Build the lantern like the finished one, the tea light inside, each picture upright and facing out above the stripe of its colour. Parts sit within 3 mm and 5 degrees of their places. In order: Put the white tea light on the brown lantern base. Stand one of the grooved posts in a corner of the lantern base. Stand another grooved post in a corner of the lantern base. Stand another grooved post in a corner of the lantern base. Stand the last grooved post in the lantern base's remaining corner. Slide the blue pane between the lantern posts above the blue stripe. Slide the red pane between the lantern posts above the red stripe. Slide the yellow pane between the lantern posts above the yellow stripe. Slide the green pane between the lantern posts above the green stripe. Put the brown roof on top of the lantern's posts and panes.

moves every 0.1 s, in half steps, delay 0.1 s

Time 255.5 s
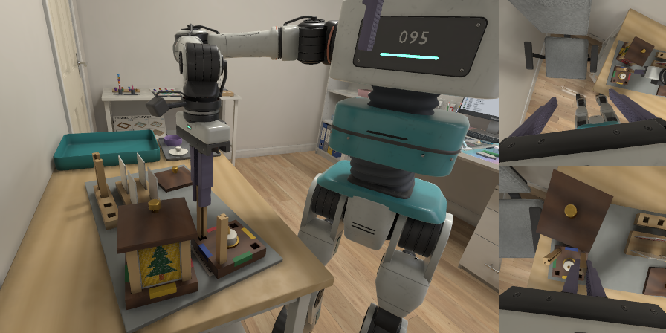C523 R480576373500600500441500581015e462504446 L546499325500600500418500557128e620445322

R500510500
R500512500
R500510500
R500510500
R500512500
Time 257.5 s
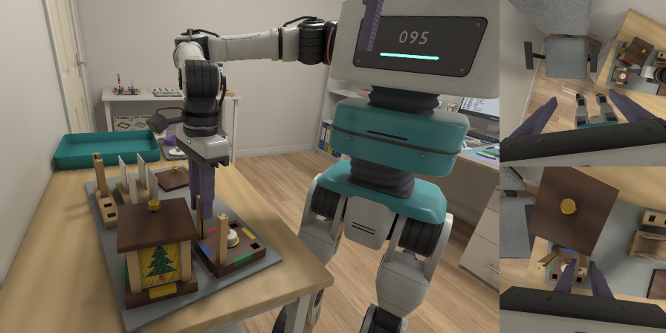C523 R480582373500600501441499581032e463506445 L546499325500600500418500557128e620445322

hold
hold
hold
hold
hold
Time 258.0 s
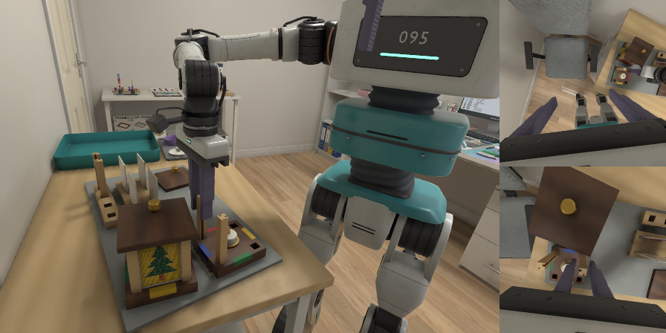C523 R480582373500600501441499581032e463506445 L546499325500600500418500557128e620445322

hold
hold
R500488500
R500472500500500500504
R499448502
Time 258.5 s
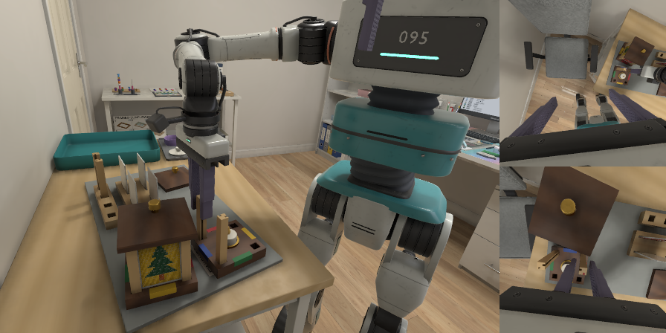C523 R480581373500600501441499581032e463506445 L546499325500600500418500557128e620445322

R495432504500496500500
R476446512500484500500
R452470524500470500500
R426488540500454500500
R406498550500442500500
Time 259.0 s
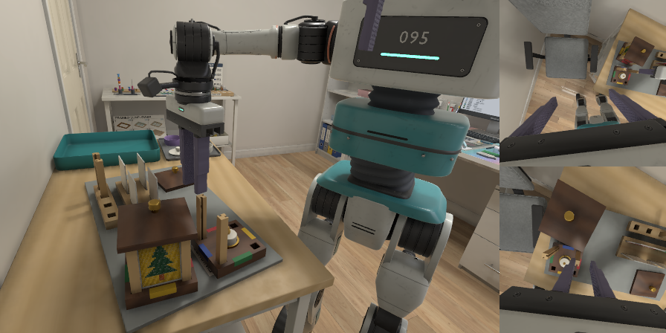C523 R474568376500600501432500573036e462501450 L546499325500600500418500557128e620445322

R398500554500436500500
R396500553500434500500
R396500553500434500500
R395500554500434500500e506490529
R397500556499432502500e505492521
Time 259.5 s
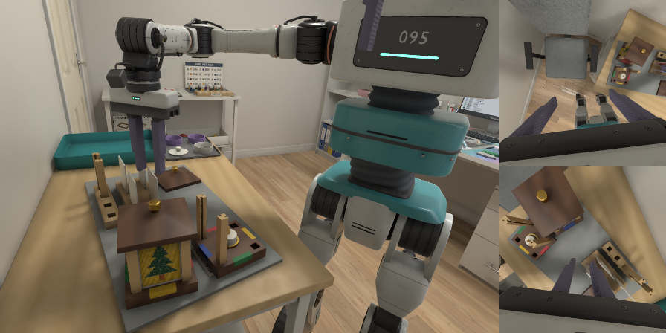C523 R446567391501600500402501522036e464499463 L546499325500600500418500557128e620445322

R398500554499432502500e501496508
R398500554500434503500e498498496
R400500551500436503500e497500488
R417500541500446503500e494500481
R440502530500460503500
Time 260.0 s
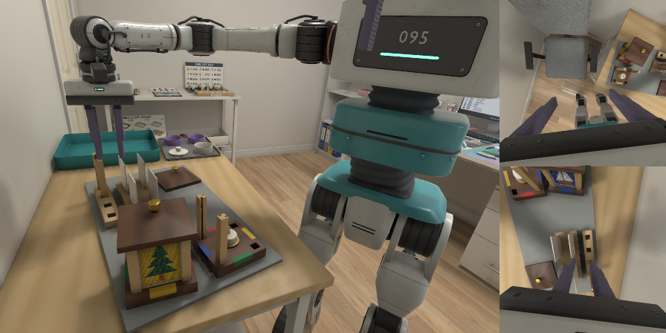C523 R418567406501600500408501461036e464498465 L546499325500600500418500557128e620445322

R467506515500478503500
R488510503
R498508499500498500500
hold
hold
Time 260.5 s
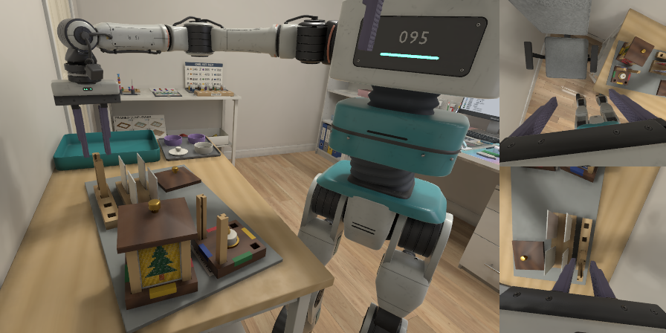C523 R409569410500600500417500444036e464499462 L546499325500600500418500557128e620445322

hold
R500504500
R500512500
R500528500
R501542498
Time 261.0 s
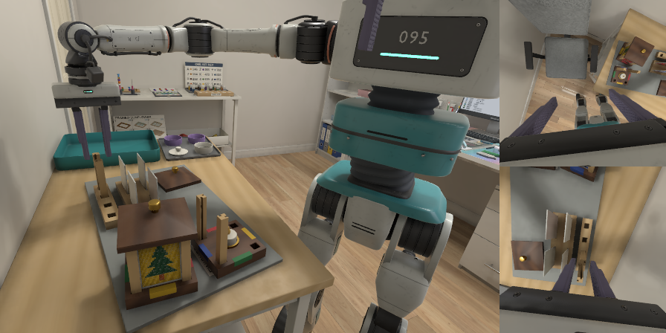C523 R409570410500600500417500444036e464499462 L546499325500600500418500557128e620445322

R500548500
R500544500
R500530500
R500518500
hold
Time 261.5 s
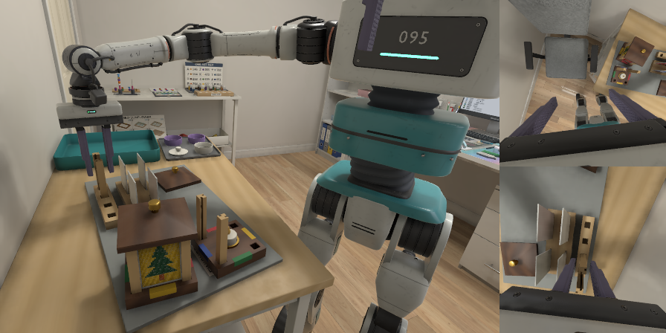C523 R409582410500600500417500444036e464502461 L546499325500600500418500557128e620445322

hold
R500500500502500501464
hold
R500500500500500500500
hold
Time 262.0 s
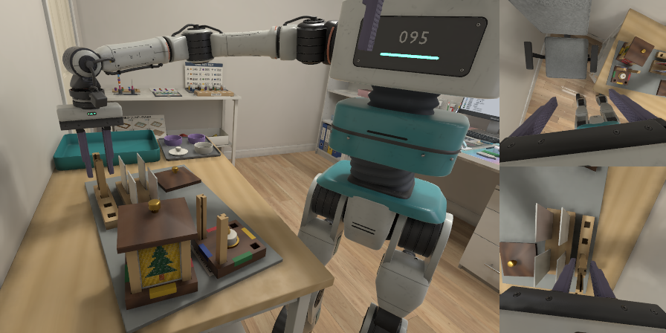C523 R409582410500600500417500444036e464503460 L546499325500600500418500557128e620445322

hold
hold
hold
hold
hold
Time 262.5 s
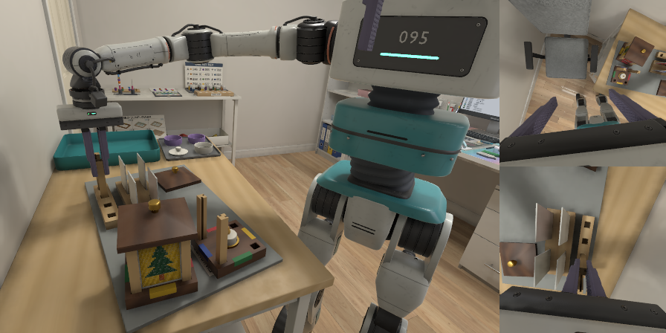C523 R409582410500600500417500444015e464503461 L546499325500600500418500557128e620445322

R500488500
R501472498
R509440494
R524408491
R549396481
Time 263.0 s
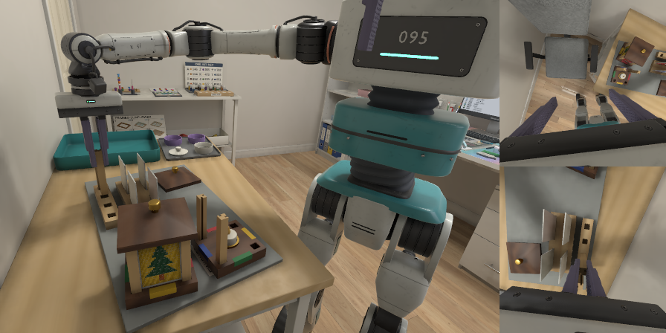C523 R410575410500600500417500444015e464501462 L546499325500600500418500557128e620445322

R571396471
R586400464
R593408462
R600426459500498497500
R608448455e498484489
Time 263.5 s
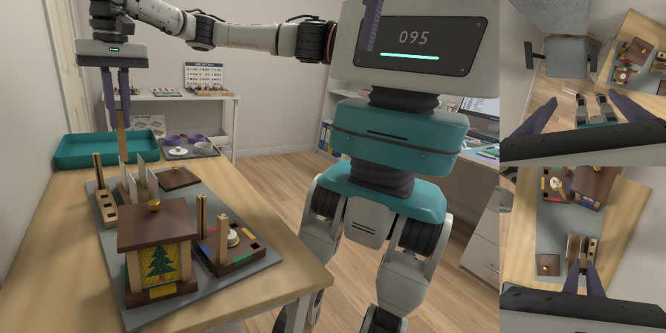C523 R429547402499600500417499444015e465494467 L546499325500600500418500557128e620445322

R612474453e496488482
R613492452e495492474
R613500452500498497500
R613504452
R614514453
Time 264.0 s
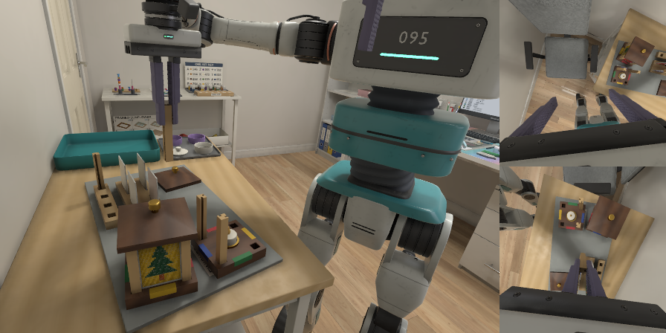C523 R459540389499600500418499443015e464492462 L546499325500600500418500557128e620445322

R614528453
R608554455501498498500
R601576458
R598588458
R594592460e506534432
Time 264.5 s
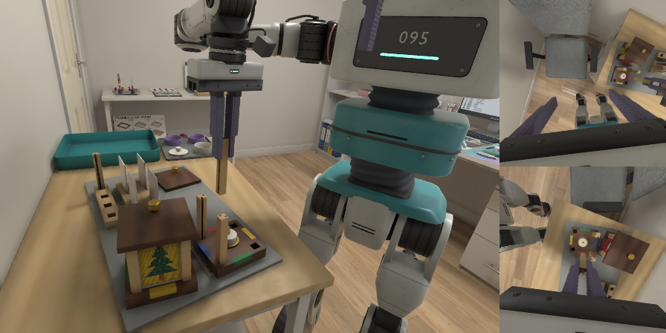C523 R492553376499600501419499442015e462495445 L546499325500600500418500557128e620445322

R579592467e510534436
R562588474498498499500
R536562485
R514532495
R503514500
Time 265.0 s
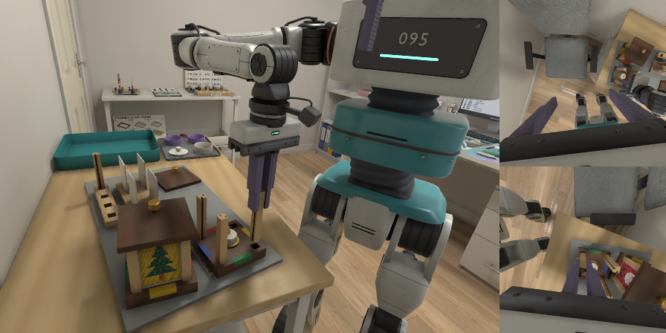C523 R509574369499600501419500441015e465504429 L546499325500600500418500557128e620445322

hold
hold
hold
R500498497
R502498494502500501500
hold
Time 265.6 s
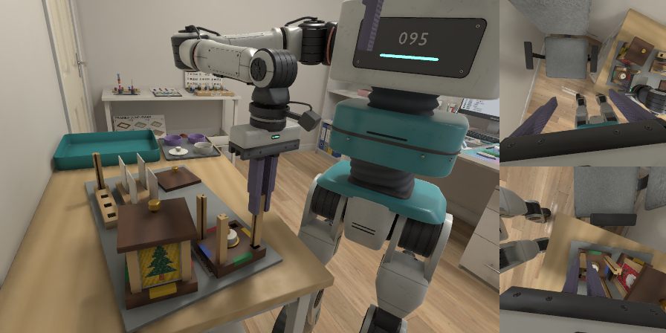C523 R509576368500600500419500441015e465505429 L546499325500600500418500557128e620445322

R500504500
R499508502
R500510500
R500510500
R500510500
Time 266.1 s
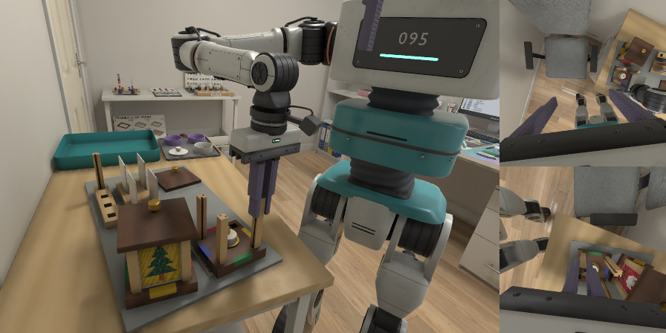C523 R509577368499600501419500441015e465506427 L546499325500600500418500557128e620445322

R500512500
R501516498
R498500499
R500500500
hold
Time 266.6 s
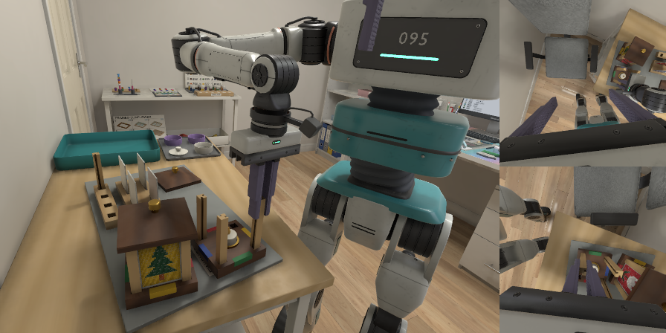C523 R509577368499600501419500441015e465506427 L546499325500600500418500557128e620445322

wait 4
R500504500
R500506500
R500510500
R500512500
R500516500
R500520500
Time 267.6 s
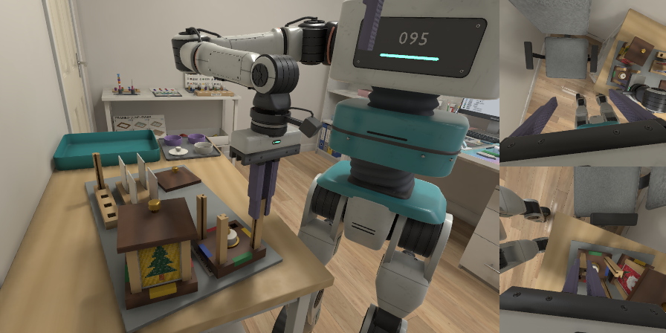C523 R509578368499600501419500441015e465506427 L546498325500600500418500557128e620445322

R500524500
R498502499
hold
hold
hold
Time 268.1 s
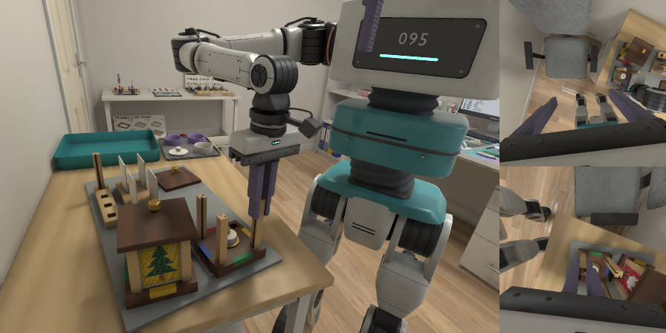C523 R509578368499600502419500441015e465507427 L546499325500600500418500557128e620445322

hold
hold
R501500498
R501496498
R500492500
R499492502
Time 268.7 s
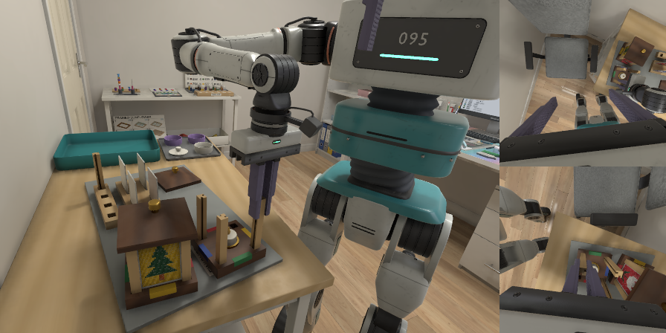C523 R509577368499600501419500441015e465506427 L546499325500600500418500557128e620445322

R498496503500502500500
hold
R499502502
R500506500
R500510500
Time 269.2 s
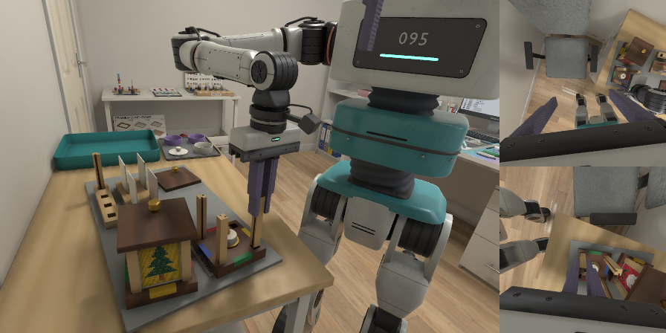C523 R509576368499600501419500442015e465506428 L546499325500600500418500557128e620445322

R500512500
R500512500
R499516502
R499514502
R500510500
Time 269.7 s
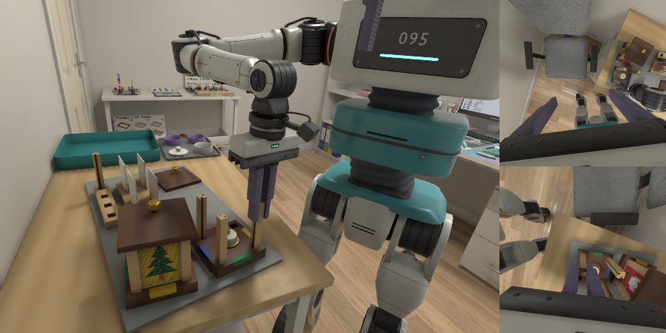C523 R509580368499600501419500442015e465507428 L546499325500600500418500557128e620445322

R500510500500500500517
R500508500
R500506500
R500504500
hold
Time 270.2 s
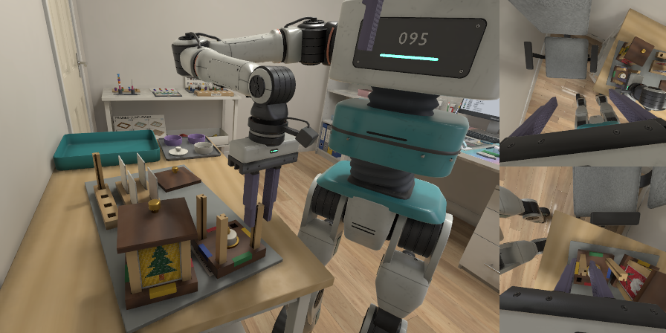C523 R509582368499600500419500442032e465509429 L546499325500600500418500557128e620445322

hold
hold
hold
hold
R500498500
R500486500
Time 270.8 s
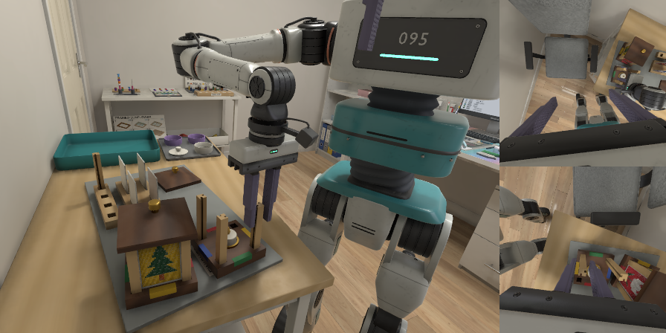C523 R509582368499600501419500442032e465509429 L546499325500600500418500557128e620445322

R500470500500500500504
R497444500
R492426504
R471440516
R444466528
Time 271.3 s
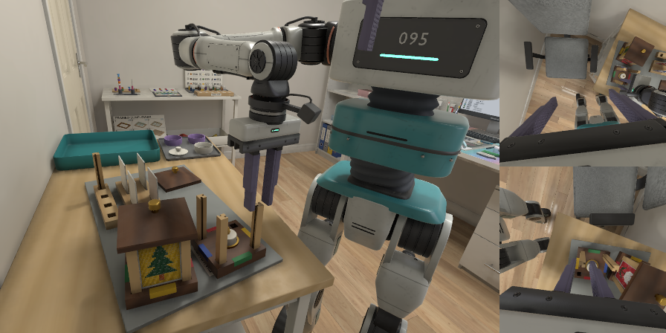C523 R509573369499600500419500442033e464504429 L546499325500600500418500557128e620445322

R416486540
R399498549
R392502555
R391502554
R389500552502502501500e508486573
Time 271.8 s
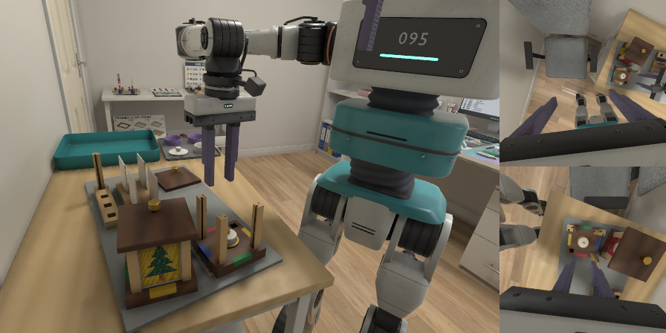C523 R485566380500600500419500442036e462500452 L546499325500600500418500557128e620445322

R389500552e511486563
R392500552
R392500552499500502500
R391500554
R391500554
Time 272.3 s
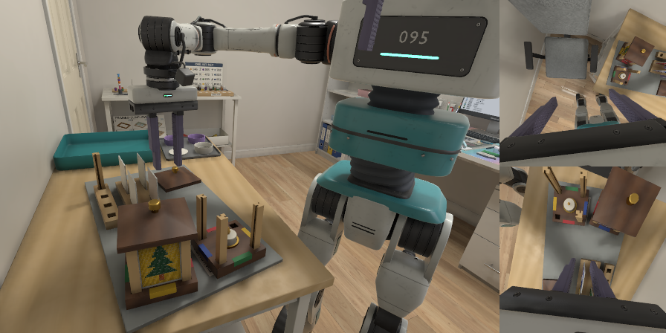C523 R454566395500600500418500443036e465498469 L546499325500600500418500557128e620445322

R391500554
R392500552500502500500
R392500552
R392500552
R394502549
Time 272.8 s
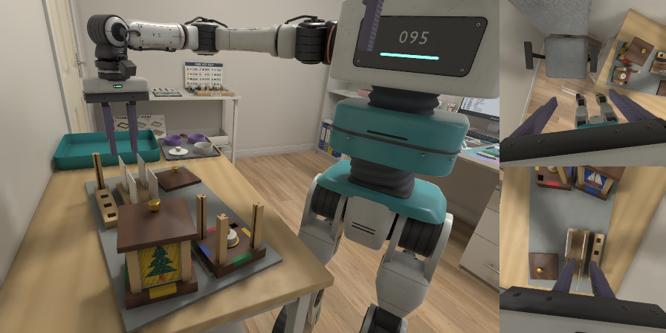C523 R424566410501600500418501443036e466498472 L546499325500600500418500557128e620445322

R406504543
R434512528
R462518514
R485514504
hold
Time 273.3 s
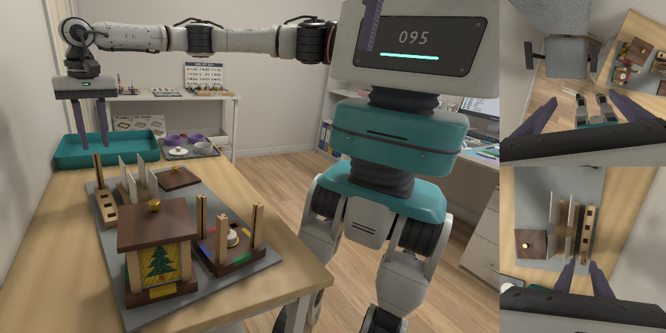C523 R403568420501600499418501443036e464499463 L546499325500600500418500557128e620445322

hold
hold
R498504499
R498512499
R501528498500502500500e500500500
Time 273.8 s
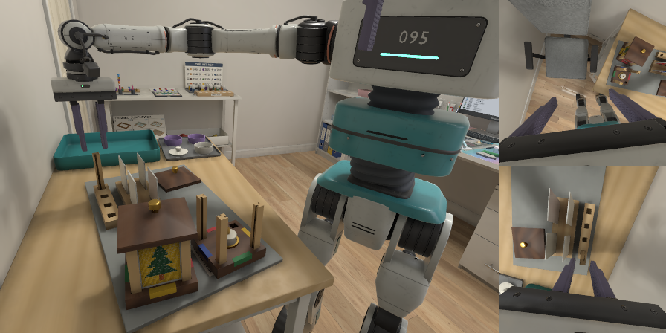C523 R402569421500600500418500443036e464500463 L546499325500600500418500557128e620445322

R501542498
R500546500
R500544500
R500532500
R500516500
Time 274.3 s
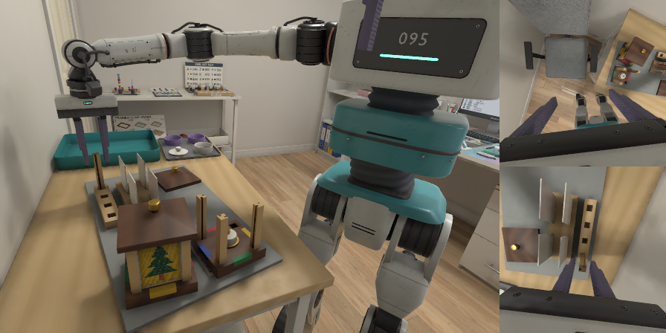C523 R402580421500600500417500444036e464502462 L546499325500600500418500557128e620445322

R500506500
hold
hold
R500500500500500500464
hold
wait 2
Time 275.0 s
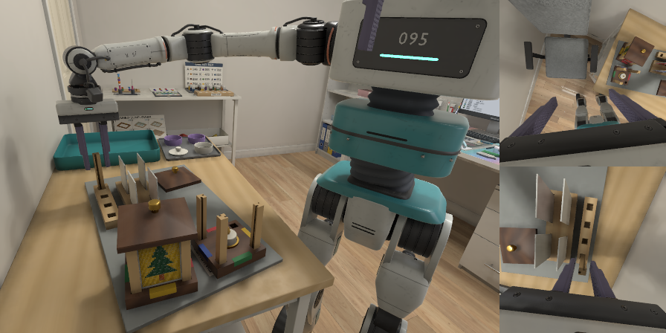C523 R402582420500600500417500444036e464503462 L546499325500600500418500557128e620445322

hold
hold
hold
hold
hold
R500488500
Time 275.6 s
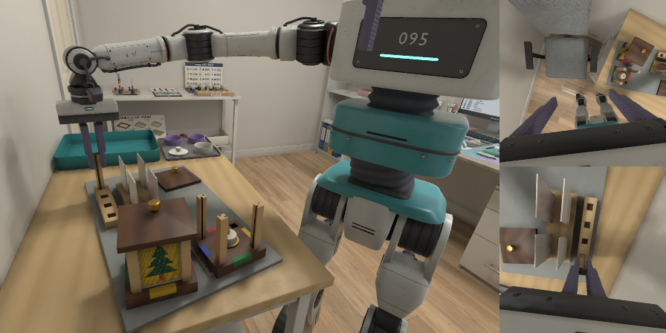C523 R402582420500600500417500444015e464503462 L546499325500600500418500557128e620445322

R500470500
R511438496500504500500
R527408490500512500500
R553396482500524500500
R577400473501536498500
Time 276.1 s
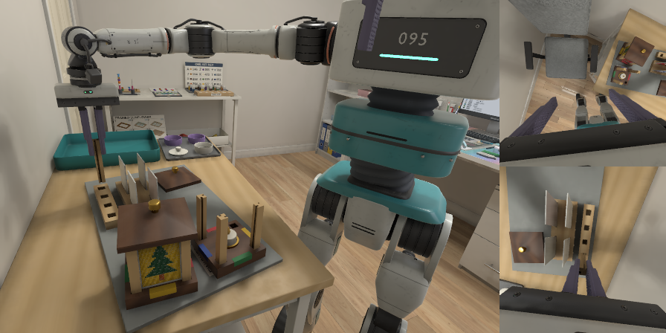C523 R404572420500600500416500446015e464499466 L546499325500600500418500557128e620445322

R596420464501546498500
R607442460500550497500
R613470459500552497500
R615492458500554497500
R617502457500554497500
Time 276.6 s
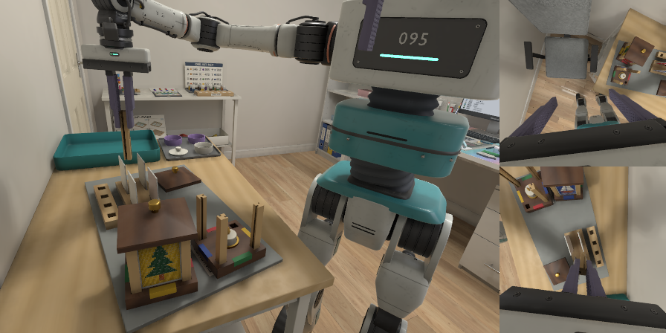C523 R431550410498600500401498488015e467495475 L546499325500600500418500557128e620445322

R617504457500554497500
R618502455500554497500e493496482
R618504455498554496500e490494473
R618514455498554496500e489498462 Le501500498
R615528456500554497500e482506450
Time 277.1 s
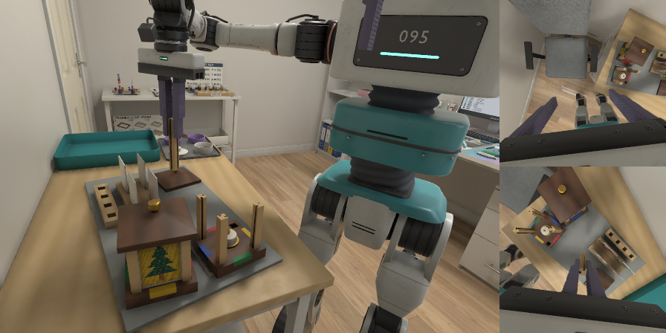C523 R463550398498600500408498539015e466495472 L546498325500600500418500557128e620444322

R610554459500552497500e486512442
R603578462500548497500
R588590468500540497500
R568588476500532497500
R540564487498518499500
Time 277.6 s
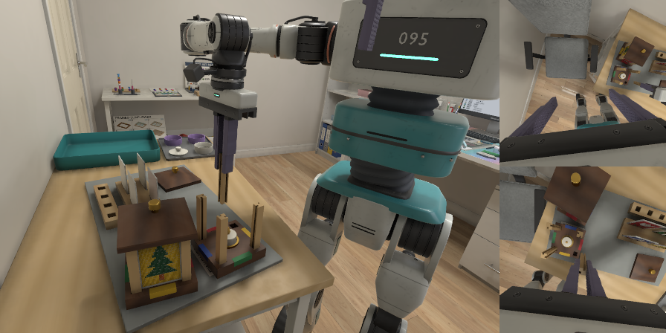C523 R491566387499600501435499576015e463499456 L546498325500600500418500557128e620445322

R515536493498506499500
R504514498498502499500
hold
hold
hold
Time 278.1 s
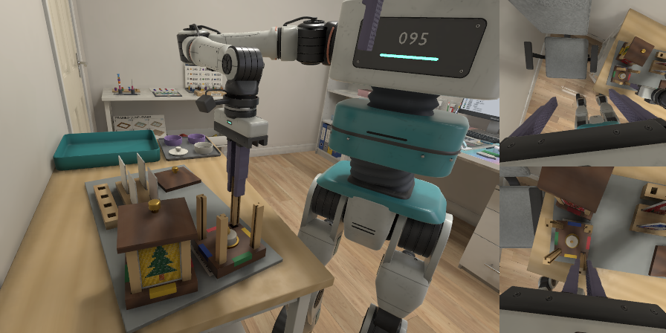C523 R497576386500600500442500581015e463503452 L546499325500600500418500557128e620445322

R498500499
R497504500
R497504500
R497504500
R498506499
R500508500
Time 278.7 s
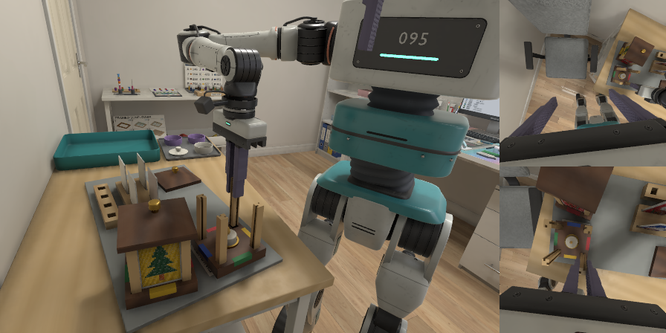C523 R496576386500600500442500581015e463504453 L546499325500600500418500557128e620445322

R500510500
R500512500
R500512500
R500512500
R500510500
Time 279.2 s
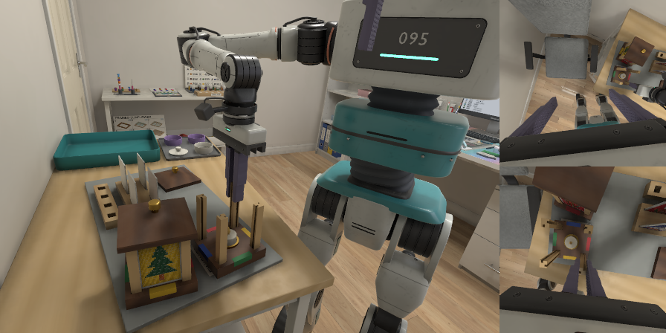C523 R496579385500600500442500581015e463505452 L546499325500600500418500557128e620445322

R500510500
R500510500500500500517
R500506500
R500502500
hold
